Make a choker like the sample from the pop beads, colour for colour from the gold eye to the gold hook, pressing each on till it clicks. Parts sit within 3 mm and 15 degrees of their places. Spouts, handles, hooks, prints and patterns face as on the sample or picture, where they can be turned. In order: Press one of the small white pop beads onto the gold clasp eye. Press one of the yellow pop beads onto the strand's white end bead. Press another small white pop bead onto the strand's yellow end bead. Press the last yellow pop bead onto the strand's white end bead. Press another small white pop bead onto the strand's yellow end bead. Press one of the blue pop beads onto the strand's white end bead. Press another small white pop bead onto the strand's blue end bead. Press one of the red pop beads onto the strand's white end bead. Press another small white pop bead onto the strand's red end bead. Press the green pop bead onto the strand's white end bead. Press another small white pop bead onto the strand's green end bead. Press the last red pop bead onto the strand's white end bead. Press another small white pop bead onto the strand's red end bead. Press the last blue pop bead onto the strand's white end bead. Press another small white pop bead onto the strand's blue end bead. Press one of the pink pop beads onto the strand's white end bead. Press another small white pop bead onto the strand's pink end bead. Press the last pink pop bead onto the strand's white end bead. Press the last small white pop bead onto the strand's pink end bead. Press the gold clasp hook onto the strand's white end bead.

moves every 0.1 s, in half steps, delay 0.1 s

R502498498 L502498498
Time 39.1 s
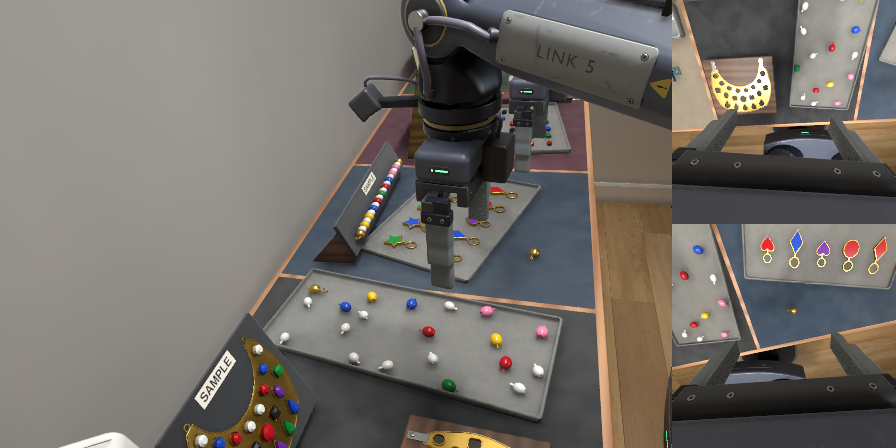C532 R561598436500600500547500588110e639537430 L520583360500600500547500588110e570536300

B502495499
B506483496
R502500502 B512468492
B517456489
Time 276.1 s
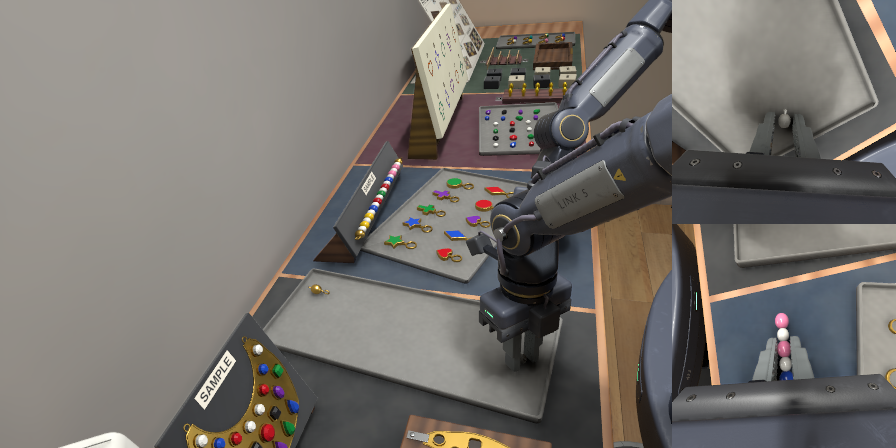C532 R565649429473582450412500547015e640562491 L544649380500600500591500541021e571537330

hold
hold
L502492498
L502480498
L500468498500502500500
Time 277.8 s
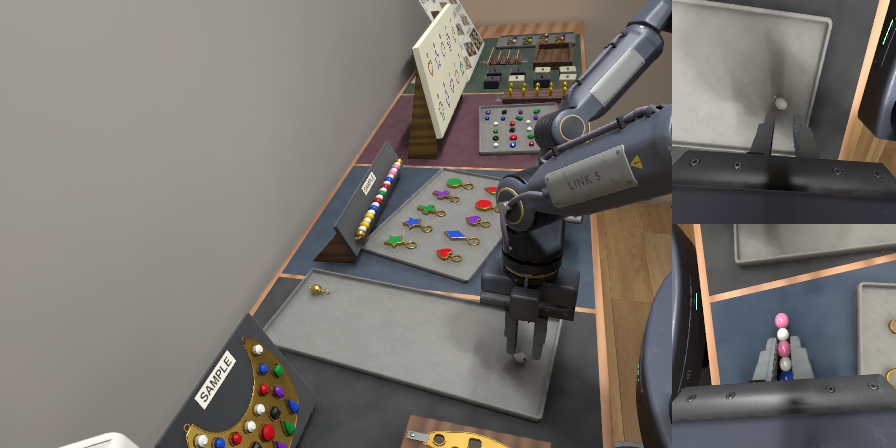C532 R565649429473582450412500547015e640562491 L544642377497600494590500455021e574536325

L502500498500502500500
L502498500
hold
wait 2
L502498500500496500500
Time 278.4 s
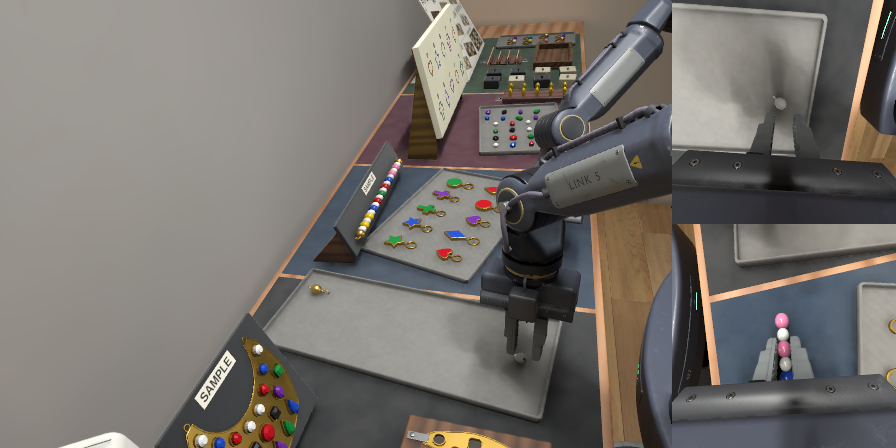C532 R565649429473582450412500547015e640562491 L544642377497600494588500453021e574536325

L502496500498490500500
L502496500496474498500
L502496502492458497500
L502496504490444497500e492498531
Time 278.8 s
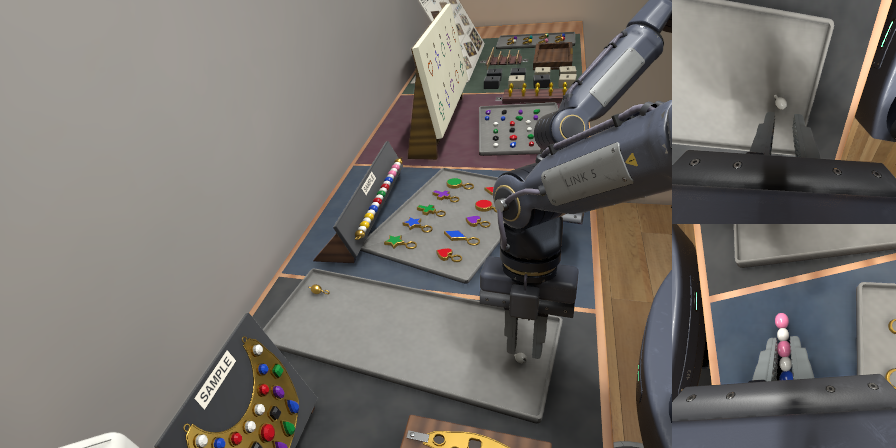C532 R565649429473582450412500547015e640562491 L544642377499600492593498464021e573536326

L504496504488438499500
L504498504486434501500
L504500504484434501500
L502502504484440503500
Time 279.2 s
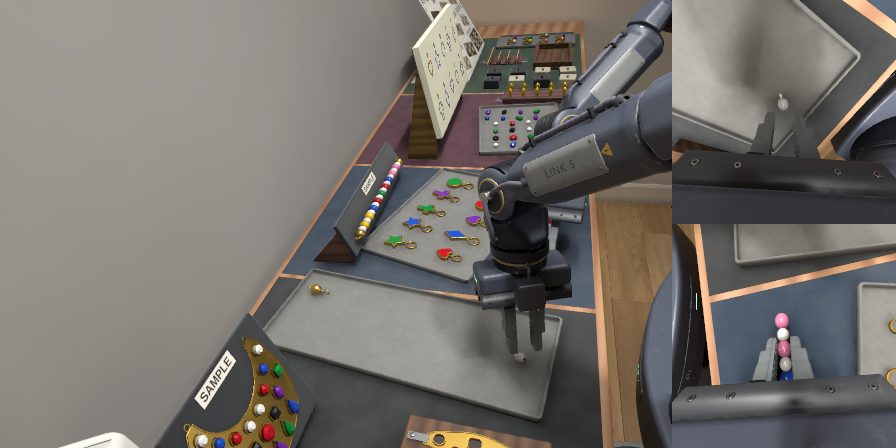C532 R565649429473582450412500547015e640562491 L544642379505598483600496507021e571536332

L502502502486450503500
L502500500490466503500
L502500500496482502500
L502498498498492500500
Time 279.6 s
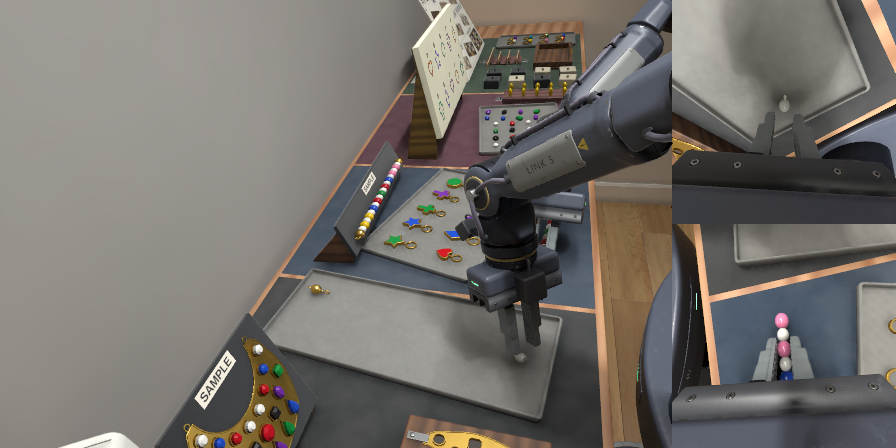C532 R565649429473582450412500547015e640562491 L544642379509597477593500538021e569537339

hold
L502500498500500500500
hold
hold
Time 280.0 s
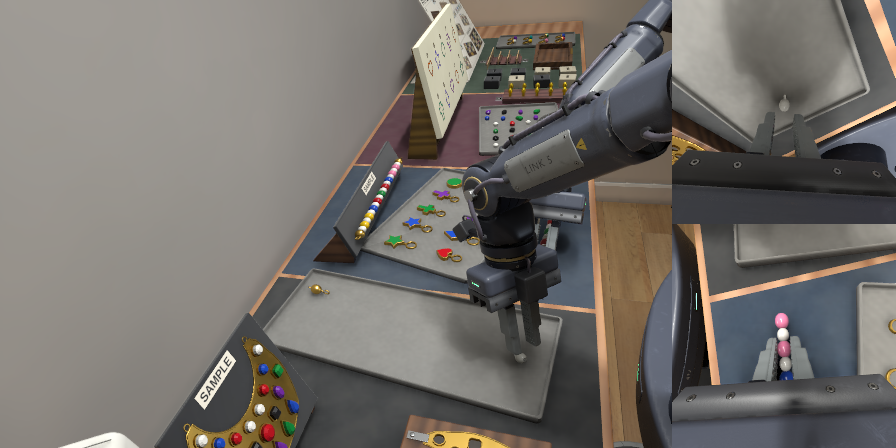C532 R565649429473582450412500547015e640562491 L544642379510597476592500540021e569537339

hold
L500506498
L500516498
L502526498
L502530498
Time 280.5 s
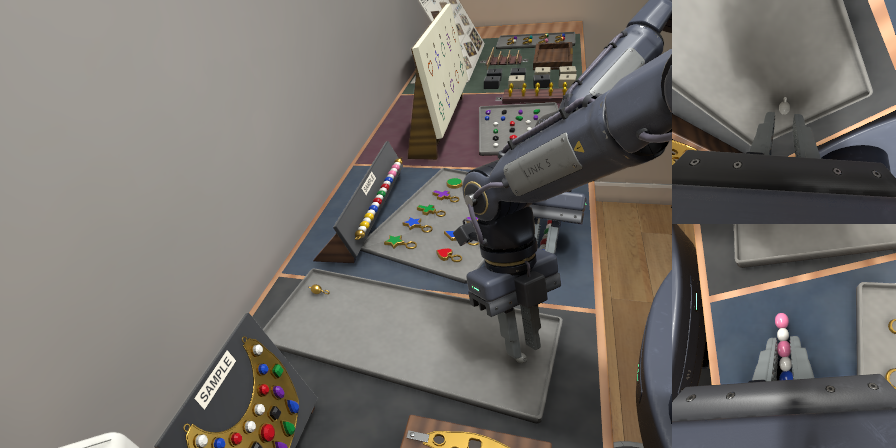C532 R565649429473582450412500547015e640562491 L544644379510597476592500540021e568537340

L502526498
L500516498
hold
hold
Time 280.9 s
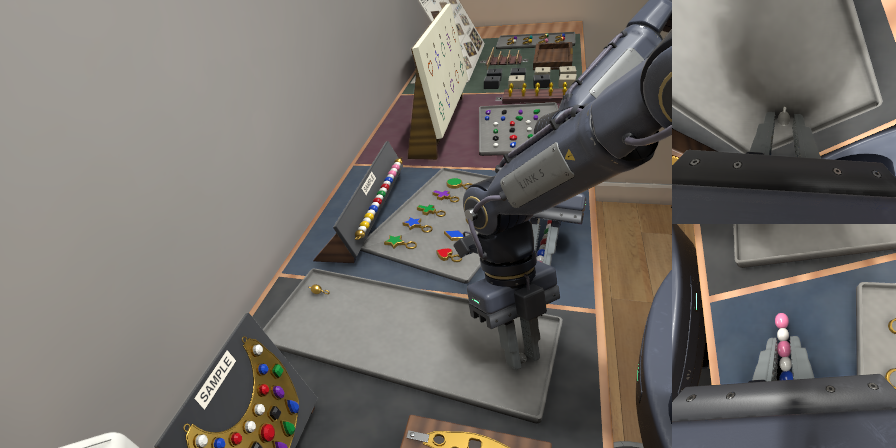C532 R565649429473582450412500547015e640562491 L544649379510597476592500540021e566538343

L502500498500500500479
hold
hold
hold
hold
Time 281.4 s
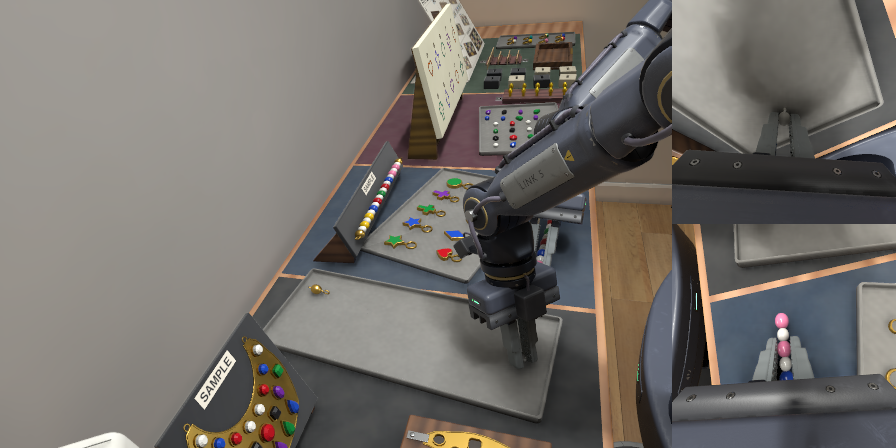C532 R565649429473582450412500547015e640562491 L544649379510597476592500540013e566538344

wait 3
L500490500
L502480500
L502470502502500500500
L504466504504504498500
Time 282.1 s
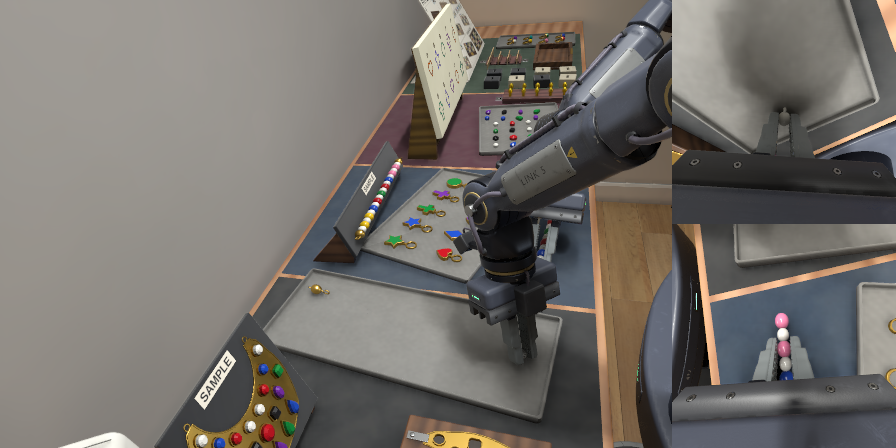C532 R565649429473582450412500547015e640562491 L544646379510597476592500540012e566538343

L509470521510516497500
L517482539516530495500
L524492560525546494500
L529496574530558494500
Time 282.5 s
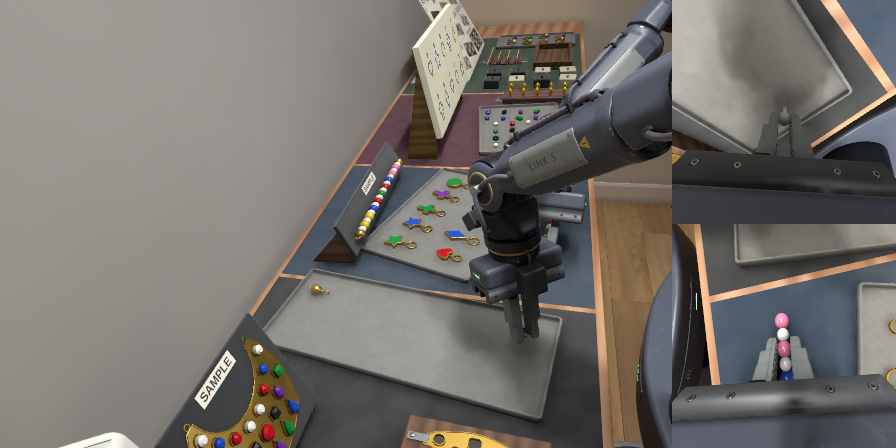C532 R565649429473582450412500547015e640562491 L546642385510598483597495526012e569537339

L532498582534564496500
L534500583536564499500
L533502578534560500500
L531504574530556502500
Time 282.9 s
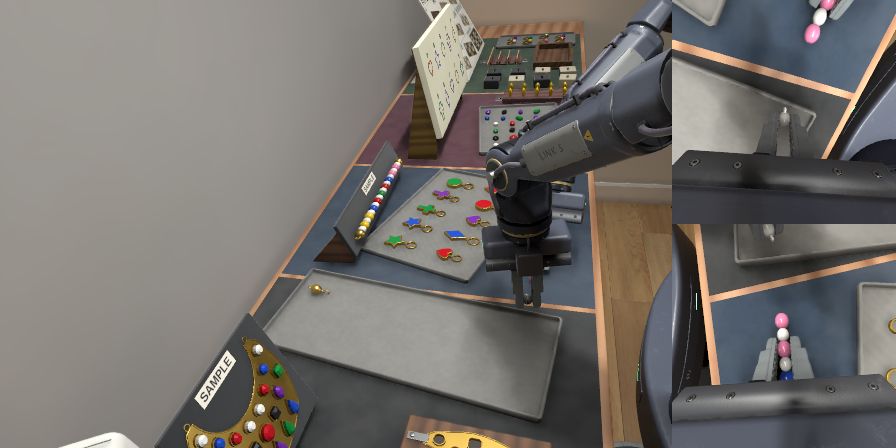C532 R565649429473582450412500547015e640562491 L552641402508600503598492480012e568537340

L526514562524544504500
L521524546516528503500
L516534529508514503500
L511534519504506502500
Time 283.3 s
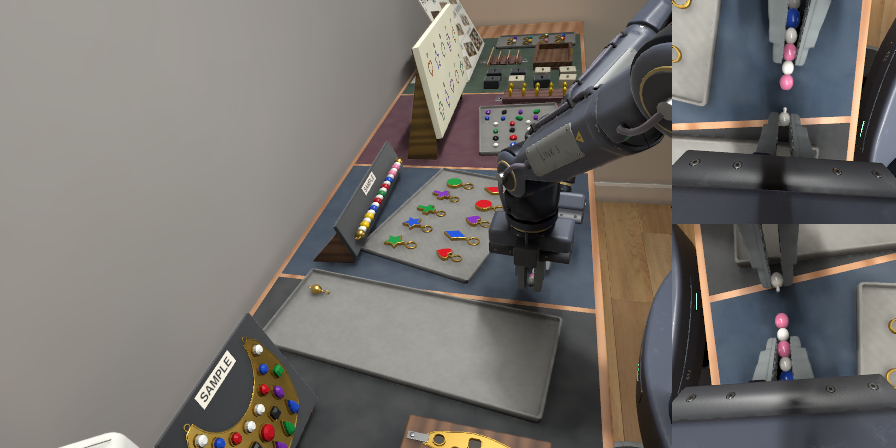C532 R565649429473582450412500547015e640562491 L557645414508599515589499454012e565538344

L507526511
L504514504
hold
hold
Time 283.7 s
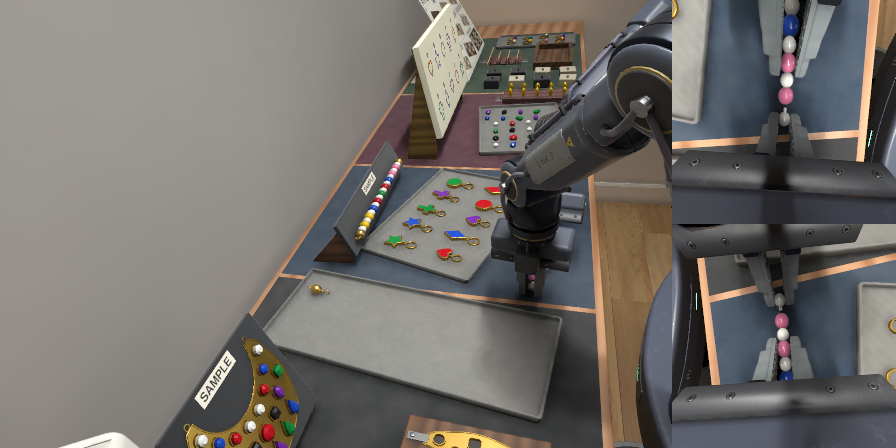C532 R565649429473582450412500547015e640562491 L558650416508599515588500452012e563540349

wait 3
L502500500
L502500502
L504500504
L506500506
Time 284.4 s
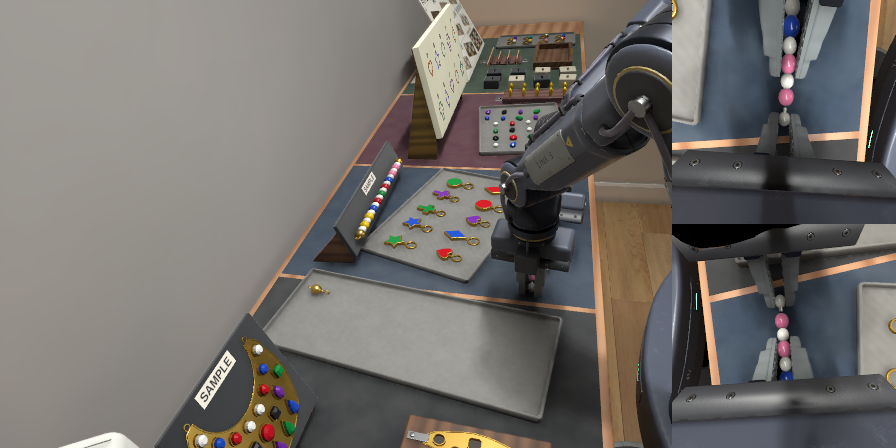C532 R565649429473582450412500547015e640562491 L558650416508599515588500452012e563540350

L505500508
L505498508
R500500494 L505498508
R499500490 L507498509
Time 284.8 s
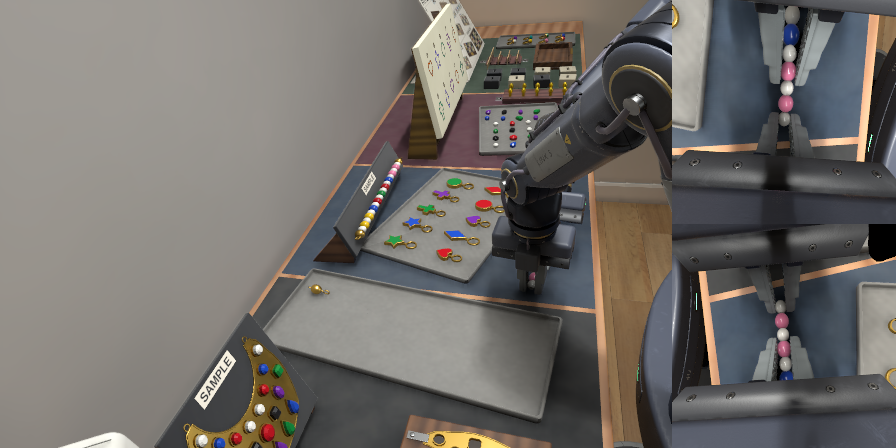C532 R565649429473582450412500548015e640562491 L559650418508599515588500452012e563540351

R495500486 L507498511
R493500481 L509496515
R491500479 L511496519
R490500477 L514496523
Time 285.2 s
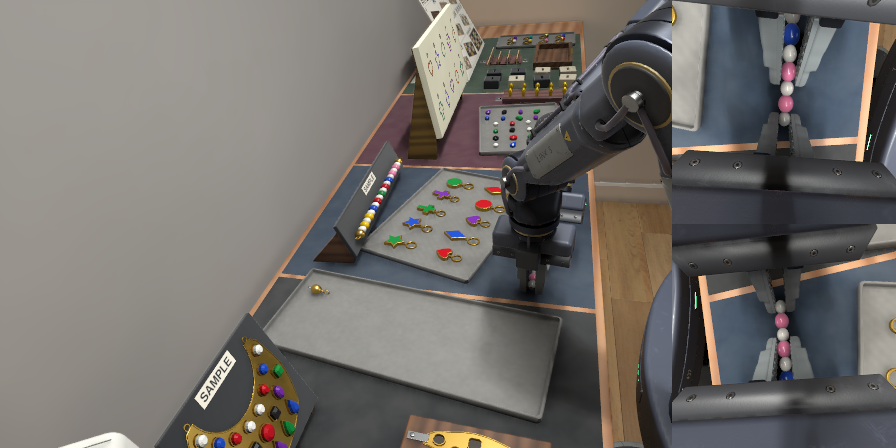C532 R565649429473583451412500548015e640561490 L559650418507599512588500453012e563540353

R490500475
hold
hold
R493500483 L509498515
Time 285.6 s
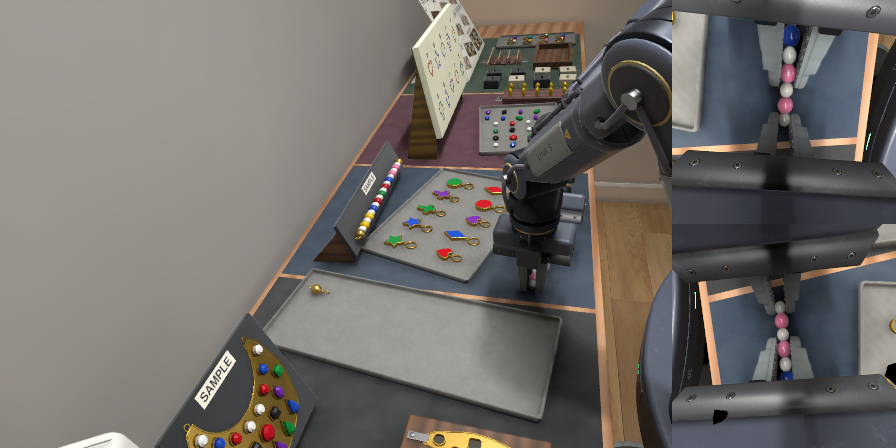C532 R565649429474584452412500548015e639560489 L559650418507599511588500453012e563540353

R497500490 L505498510
R498498494 L504498504508500497500
R502498498 L502498500
L500498498
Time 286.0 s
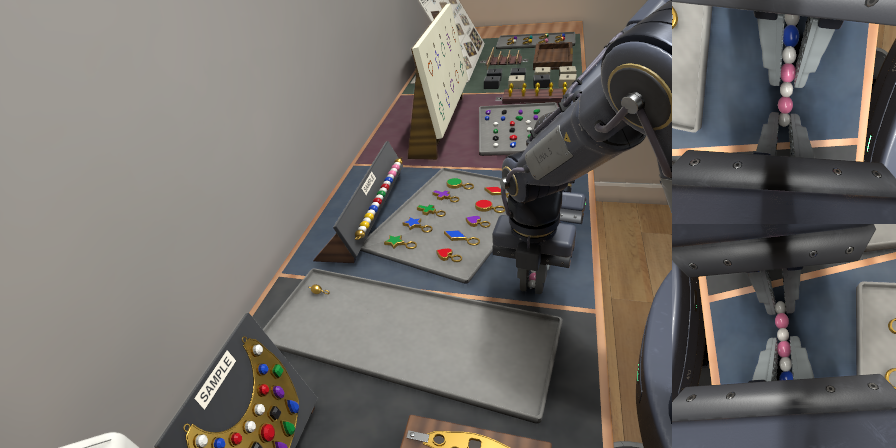C532 R565649429473582450412500548015e640561490 L559650418508599514588500453012e563540352

R502500498
hold
hold
L500498498500500500511
hold
